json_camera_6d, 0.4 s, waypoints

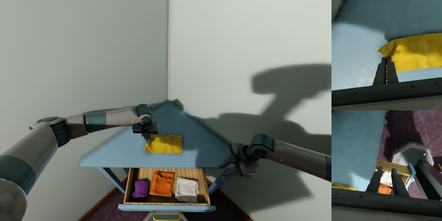R 286 297 701, -24 65 72, 7 75 -65, 29. L -104 178 845, 0 63 77, 100 1 -1, 3. Base. Head 0 49. Camera 1596, 0 -66 -75
{"right": {"position": [0.286, 0.297, 0.701], "rotation": [0.968, 0.108, 0.225, 0.068, 0.753, -0.654], "gripper": 0.029}, "left": {"position": [-0.104, 0.178, 0.845], "rotation": [0.016, -0.773, 0.634, 1.000, 0.015, -0.008], "gripper": 0.003}, "base": [0.000, 0.000, 0.000], "head": [0.000, 0.848]}

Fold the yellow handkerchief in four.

{"right": {"position": [0.286, 0.297, 0.701], "rotation": [0.968, 0.108, 0.225, 0.068, 0.753, -0.654], "gripper": 0.029}, "left": {"position": [-0.094, 0.168, 0.834], "rotation": [0.022, -0.786, 0.617, 0.999, 0.036, 0.011], "gripper": 0.000}, "base": [0.000, 0.000, 0.000], "head": [-0.001, 0.848]}
